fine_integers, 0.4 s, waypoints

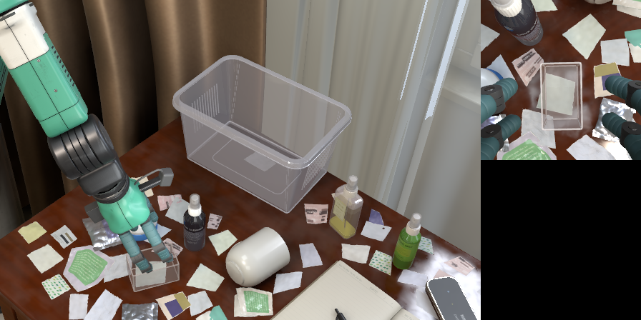R 396 457 98, -9 33 -94, 96 27 0, 73, tips 18 -44 147, 18 46 147, -18 45 147, -18 -46 147. Camera 1154 497 1014, -71 10 -69, 9 99 5
39601,45728,9836,-17244,-22642,-3030,7344,1842,-4394,14700,1842,4550,14672,-1842,4550,14672,-1842,-4551,14671

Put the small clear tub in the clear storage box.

39599,45892,4815,-17238,-22640,-3028,6717,1842,-4052,14651,1842,3784,14622,-1842,3784,14622,-1842,-3762,14621
